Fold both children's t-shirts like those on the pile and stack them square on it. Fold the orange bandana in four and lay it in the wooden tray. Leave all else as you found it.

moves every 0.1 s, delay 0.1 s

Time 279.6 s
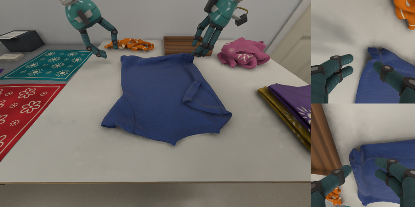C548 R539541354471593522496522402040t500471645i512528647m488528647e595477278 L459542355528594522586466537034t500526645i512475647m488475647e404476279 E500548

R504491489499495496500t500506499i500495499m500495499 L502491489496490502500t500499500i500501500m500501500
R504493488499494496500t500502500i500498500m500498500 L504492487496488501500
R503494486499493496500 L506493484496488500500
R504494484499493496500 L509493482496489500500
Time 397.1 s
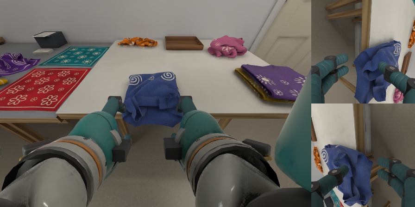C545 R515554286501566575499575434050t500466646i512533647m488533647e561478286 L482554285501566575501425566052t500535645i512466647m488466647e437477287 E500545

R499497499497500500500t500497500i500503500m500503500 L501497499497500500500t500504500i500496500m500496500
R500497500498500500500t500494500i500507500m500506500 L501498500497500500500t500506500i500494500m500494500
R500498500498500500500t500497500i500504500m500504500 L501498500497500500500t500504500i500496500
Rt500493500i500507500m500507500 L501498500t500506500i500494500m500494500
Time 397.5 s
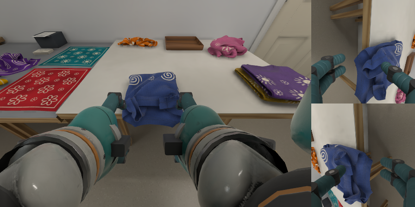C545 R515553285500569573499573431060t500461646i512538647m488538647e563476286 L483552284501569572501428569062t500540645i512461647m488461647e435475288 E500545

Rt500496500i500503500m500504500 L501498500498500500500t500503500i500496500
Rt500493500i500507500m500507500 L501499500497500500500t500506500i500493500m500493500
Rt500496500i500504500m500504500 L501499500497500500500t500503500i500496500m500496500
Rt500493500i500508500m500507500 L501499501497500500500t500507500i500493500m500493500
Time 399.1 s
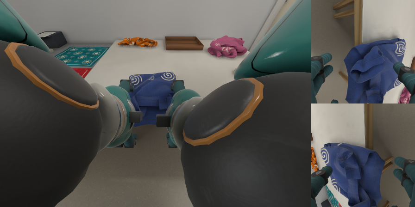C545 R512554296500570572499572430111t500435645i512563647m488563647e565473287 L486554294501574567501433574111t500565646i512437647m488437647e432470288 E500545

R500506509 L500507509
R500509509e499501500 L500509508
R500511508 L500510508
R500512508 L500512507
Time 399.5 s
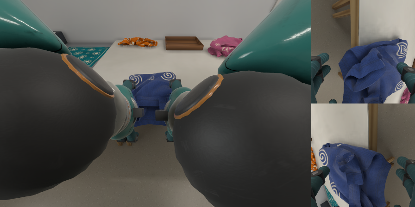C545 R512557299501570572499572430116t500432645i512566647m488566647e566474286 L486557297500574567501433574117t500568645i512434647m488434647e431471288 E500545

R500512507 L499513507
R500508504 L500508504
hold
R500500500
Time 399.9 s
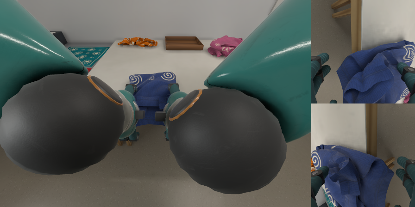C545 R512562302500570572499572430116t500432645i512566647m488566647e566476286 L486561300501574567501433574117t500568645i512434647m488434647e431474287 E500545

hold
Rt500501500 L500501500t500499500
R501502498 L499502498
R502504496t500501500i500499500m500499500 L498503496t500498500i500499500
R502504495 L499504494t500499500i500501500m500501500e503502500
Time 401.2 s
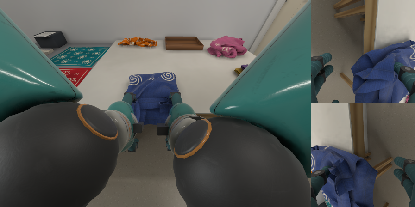C545 R513564296500570572499572430107t500438646i512561647m488562647e565480285 L486563294501574567501433574104t500560646i512439648m488440647e432477287 E500545

R500501492t500505501i500495501m500496501 L500501492t500499500i500500499m500501500
R501501492t500500499i500499499m500500499 L500500492t500493500i500504500m500504500
R501500492t500502500 L500500492t500496499i500503499m500503499
R500500492t500507500i500496500m500496500 L500500492i500504499e505502500
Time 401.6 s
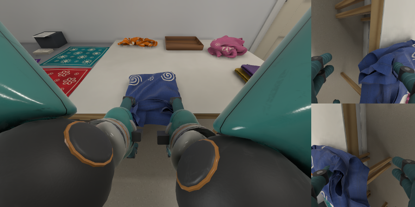C545 R513564293500570572499572430100t500441646i512558647m488559648e564481285 L486563291501574567501433574103t500560646i512439647m488441647e433479287 E500545

R500500492t500503500i500496500m500497500 L500500492t500499499i500503499m500503499e505501500
R500500492t500503500m500496500 L500500492i500504500e504503500
R500500492t500501499i500497499m500497499 L500500491t500498501m500504501
R500501491m500497499 L500500491t500499500i500504500m500503500
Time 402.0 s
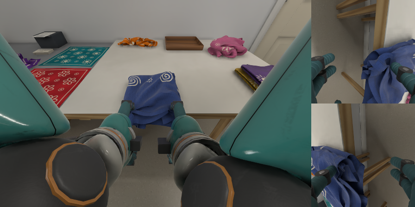C545 R513564289500570572499572430093t500445646i512554647m488556647e563483285 L486563287501574567501433574094t500556645i512444646m488445646e435480287 E500545

R500500492i500500499m500501500 L500499493t500497501i500504501m500504501
Rt500504500i500496500m500496500 L500499496t500490500i500508500m500509500
Rt500501500i500500501m500498500 Lt500499500i500502500m500501500
Rt500503501i500495501m500495501 Lt500494500i500506500m500505500
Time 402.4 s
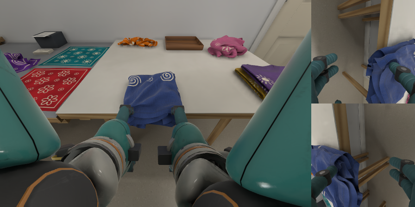C545 R513564286500570572499572430090t500446645i512552646m488554647e562485285 L485563284501574567501433574086t500553646i512449647m488450647e436481286 E500545

Rt500499500i500501500m500500501 Lt500503500i500497500m500496500
Rm500501500
hold
hold
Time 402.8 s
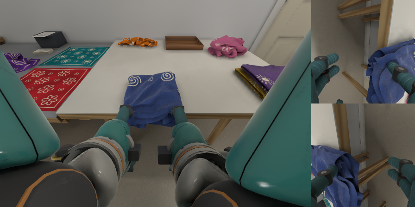C545 R513564286500570572499572430088t500447646i512551646m488552647e562485285 L485563284501574567501433574086t500552646i512449647m488449647e436481286 E500545

R500499500
Li500499500
hold
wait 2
R501494500i500501500 L499495500502500500500t500501500i500499500m500499500
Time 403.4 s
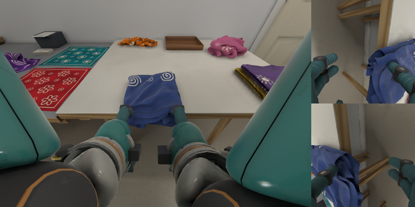C545 R513564286500570572499572430088t500447645i512552646m488552647e562484285 L485563284501574567501433574087t500552646i512448647m488449647e436481286 E500545

R501489500t500499500m500501500 L497490500503500500500t500502500m500498500
R501488499e499490502 L497489501503500500500
R501491499i500501500 L498491502504500500500i500499500
R501494501501500499500t500499500i500501500 L499494502504500500500
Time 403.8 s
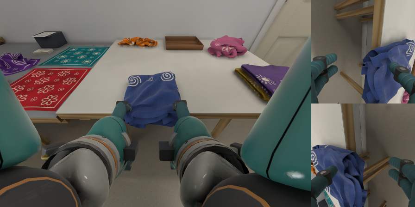C545 R513560286500570572499572430089t500446646i512552646m488553647e562482285 L484559284501571570501430571089t500554646i512448647m488447647e435480287 E500545

R501498503 L499498504503500500500i500499500
R500500507502500500500i500501500 L499500508502500500500
R500501512t500499500i500501500m500501500 L499500512502500500500t500501500i500499500m500499500
R500501516502500500500 L500501514503500500500e500495501
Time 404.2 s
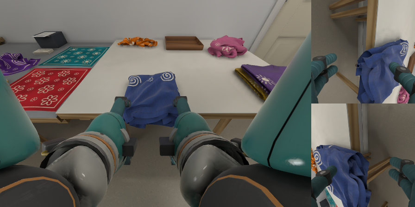C545 R514559288501568573500573432090t500446646i512553646m488553647e562480286 L484558287501568573501427568090t500554646i512447647m488447647e435480287 E500545

R500501519503500500500i500501500 L500502515e501494501
R500502518503500500500 L500501515502500500500
R500502516502500500500t500501500i500499500 L500501513502500500500
R500501511i500499500 L500502509502500500500
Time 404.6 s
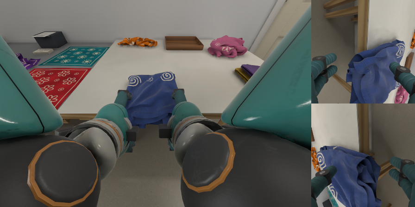C545 R514559297501565576500576435091t500445646i512554647m488553647e564478286 L484558294501565576501424565091t500555646i512447647m488447647e435477287 E500545

R500502507501500500500t500503500i500497500m500497500 L500502506t500497500i500503500m500503500
R500503504t500505500i500497500 L500504504t500495500i500502500m500502500
R500505503t500503500i500497500 L500505503t500497500i500502500
R500506502t500499500i500499500m500499500 L500506502t500501500
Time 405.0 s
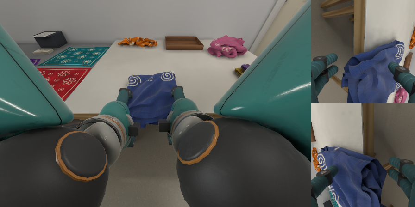C545 R514560299501564576500576436086t500449646i512551646m488551647e564479286 L484560296501565576500424565086t500552646i512448647m488448647e435478287 E500545

R500507501t500503500i500496500m500496500 L500506501t500497500i500504500m500504500
R499508501t500501500m500497500e497503499 L500507501t500499500i500503500m500502500e505502500
R499507501t500504500i500496500m500495500e496503499 L500508501t500496500i500504500m500504500e508500500
R500504500t500503500i500497500e499502499 Li500504500m500504500
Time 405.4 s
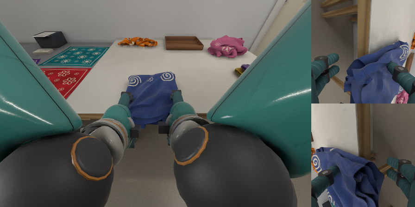C545 R514564300501564577500577436081t500450646i512547646m488548647e563481285 L484563297501564576500424564082t500550646i512451647m488451647e436479287 E500545

Rt500505500i500496500m500496500e500501500 Lt500497500
Rt500501500i500499500m500499500 Lt500500499i500500499m500500499
Rt500502500i500496500m500497500 Lt500495500i500505500m500505500
Rt500509500i500491500m500492500 L500500500501500500500t500499500i500501500m500501500
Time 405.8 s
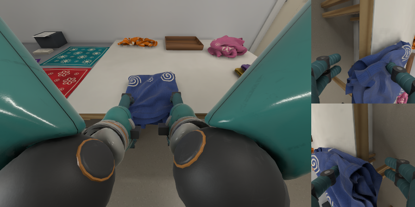C545 R514564299501565576500576435075t500453646i512545646m488545647e563481285 L484563297501565576500424565077t500548645i512454646m488454646e436479287 E500545

Rt500501500i500501500m500501500 Lt500496500i500505500m500505500
Rt500498500 Lt500501500i500498500m500499500
Rm500504500 Li500498500
Rm500502500 Lt500501500
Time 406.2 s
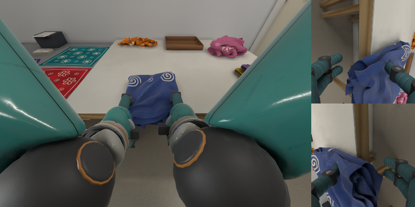C545 R514564300501565576500576435073t500455646i512544647m488544647e563481285 L484564297501564577500423564073t500546646i512456647m488456647e437479287 E500545

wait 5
Rt500502500i500498500m500498500 L500499501t500498500i500502500m500502500
R500499501t500508500i500494500m500494500 L500498502t500492500i500506500m500506500
R500498501t500501500i500499500m500499500 L500498503t500499500i500501500m500501500
R500497500t500507500i500494500m500495500 L500498503t500493500i500506500m500506500
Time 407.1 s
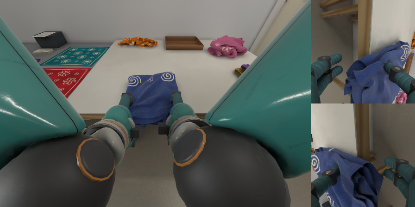C545 R514564300501564576500576436068t500457646i512542646m488542647e563481286 L484563297501564577500423564068t500543646i512457647m488458647e436479287 E500545

Rt500503500i500497500 L500498502t500498500i500503500m500503500
R500498500t500506500i500496500m500496500 L500498502t500493500i500505500m500505500
R500498500t500502500i500497500m500497500 L499498501t500485498i500511499m500511499
R500498500t500504500i500497500m500497500 L499498501t500478495i500517497m500517497
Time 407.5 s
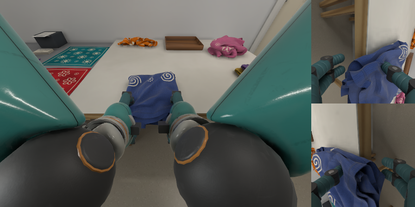C545 R514563300501565576500576435061t500461646i512539646m488539647e564480286 L484562298501564577500423564060t500538646i512461647m488462647e436478287 E500545

R500498500t500510498i500492499m500492499 L500498501t500479495i500517497m500517497
R500498500t500505500i500495500m500495500 L500498500t500488497i500512498m500512498
R500498500t500502500i500498500m500498500 L500499499t500495500i500506500m500506500
Rt500509499i500493500m500493499 L500500499t500498501i500502501m500502501
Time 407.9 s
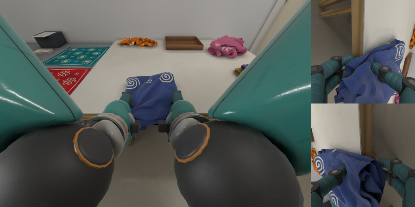C545 R514562300501565576500576435049t500467645i512533646m488533647e564479286 L484561299501564577500423564023t500520642i512480644m488480644e436477287 E500545

R500498499t500517496i500487498m500487498 L500499499t500501501i500498501m500498501
Rt500520494i500484497m500484497 L500499498t500505502i500495502m500495502
R500498498t500517495i500486497m500486497 L500499498t500508502i500493502m500493502
Rt500510498 L500499498t500506502i500496502m500496502
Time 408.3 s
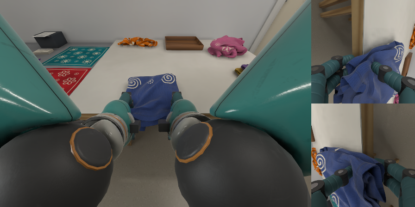C545 R514561299501564577500577436022t500482642i512521644m488521644e564479286 L484560298501564577501423564029t500523644i512477646m488477646e436477287 E500545

R500499498t500503501i500497501m500497501 L500498499m500499500
R500499497i500500501 L500498499
Rt500498502i500502502m500502502 L500498499t500492498i500506498m500506498
R500499498t500496502i500504501m500503501 L500498499t500485495i500512496m500511497
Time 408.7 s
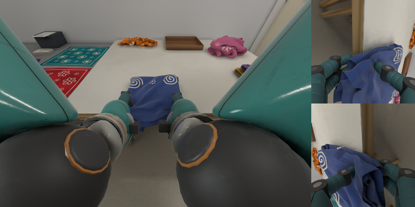C545 R514560298501564576500576436015t500484643i512516645m488517645e564479286 L484560297501564577501423564034t500526645i512475647m488476646e436477287 E500545

R500498498t500494503i500505502m500504502 L500498499t500480493i500515495m500515496
R500498499t500497501i500503501m500502501 L500498498t500484494i500513496m500513496
R500498499t500502500i500498500m500498500 L500498498t500489497i500509498m500510498
R500498499t500509497i500493498m500493498 L500498498t500492498i500507499m500508499
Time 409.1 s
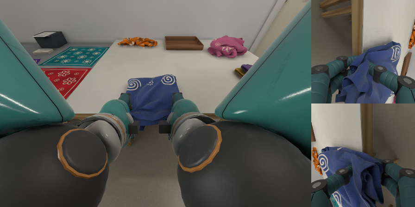C545 R514560298501565576500576435023t500480645i512520646m488520646e564479286 L484559297501564577500423564006t500511640i512488643m488487643e436476287 E500545

R500498498t500515494i500489496m500489496 L500498498t500491497i500507499
R500498498t500517493i500487496m500487495 Lt500490496i500508498m500509497
Ri500489497m500489497 L500499499t500489496i500508498m500509497
R500499499t500511496 L500499499
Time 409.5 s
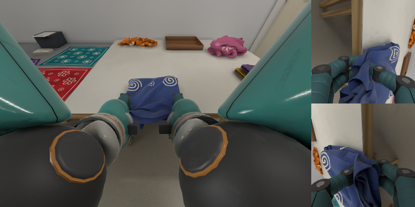C545 R514559297501564576500576436005t500490642i512512644m488511643e564478286 L484558296501564577501423564004t500511642i512490644m488489644e436476287 E500545

Ri500491498m500492498
Lt500490496i500507498m500508498
Rt500512495m500492497 Lt500489495i500508497
Rt500513494i500490496m500490496 Lt500488495i500509497m500510497
L500500499t500487494i500510496
R500500499t500514493 Lm500511496
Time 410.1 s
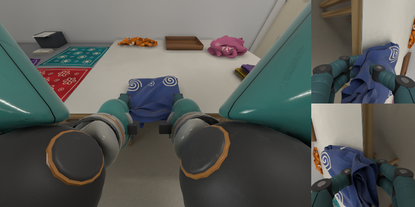C545 R514559297501564576500576436004t500489643i512511645m488510644e564478286 L484558296501564577501423564004t500511643i512490644m488490645e436476287 E500545

Lt500486494
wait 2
Li500511496
L500500499
hold
Lt500485493m500512495
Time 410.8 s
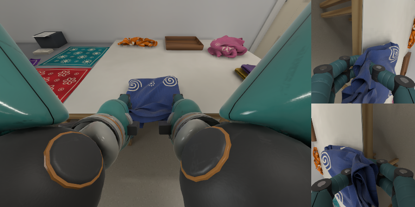C545 R514559297501564576500576436004t500489643i512511645m488510644e564478286 L484558295501564577501423564004t500511644i512490645m488490645e436476287 E500545

hold
hold
R500496500 L500496500e502494501
R500491500 L500491501
R500487500 L500487501
